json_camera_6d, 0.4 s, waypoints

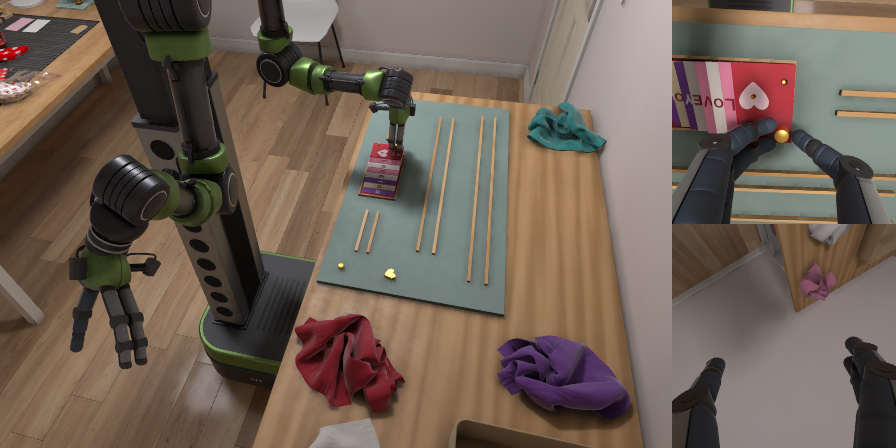R -333 178 705, 1 100 -2, 82 -2 -58, 126, tips 0 -75 146, 12 74 147, -12 74 147. L 181 -238 1434, 5 67 74, 29 -72 64, 16, tips 0 17 145, 12 -16 146, -12 -16 146. Base. Camera 985, -4 -67 -74
{"right": {"position": [-0.333, 0.178, 0.705], "rotation": [0.576, 0.014, 0.817, 0.817, -0.017, -0.576], "gripper": 0.126, "thumb": [0.000, -0.075, 0.146], "index": [0.012, 0.074, 0.147], "middle": [-0.012, 0.074, 0.147]}, "left": {"position": [0.181, -0.238, 1.434], "rotation": [-0.957, -0.183, 0.226, 0.287, -0.717, 0.636], "gripper": 0.016, "thumb": [0.000, 0.017, 0.145], "index": [0.012, -0.016, 0.146], "middle": [-0.012, -0.016, 0.146]}, "base": [0.000, 0.000, 0.000]}

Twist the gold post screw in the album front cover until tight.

{"right": {"position": [-0.333, 0.178, 0.705], "rotation": [0.579, 0.009, 0.816, 0.816, -0.015, -0.578], "gripper": 0.126, "thumb": [0.000, -0.075, 0.146], "index": [0.012, 0.074, 0.147], "middle": [-0.012, 0.074, 0.147]}, "left": {"position": [0.180, -0.239, 1.433], "rotation": [-0.993, -0.059, 0.106, 0.114, -0.743, 0.659], "gripper": 0.003, "thumb": [0.000, 0.010, 0.145], "index": [0.012, -0.011, 0.147], "middle": [-0.012, -0.007, 0.147]}, "base": [0.000, 0.000, 0.000]}
